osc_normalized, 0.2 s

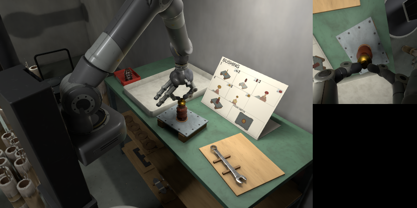R 574 13 181, 0 0 -100, -84 55 0, 12, tips 0 -19 159, 30 125 157, 0 16 161, -30 124 157. Base. Camera -218 -651 885, 56 60 -58, 70 -71 -6

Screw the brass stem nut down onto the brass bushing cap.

[0.000, 0.000, 0.000, 0.000, 0.000, 0.000, 1.00, 0.000, 0.007, -0.007, 0.000, -0.017, 0.019, 0.000, -0.016, -0.013, 0.000, -0.017, 0.014, 0.000, 0.000, 0.000]
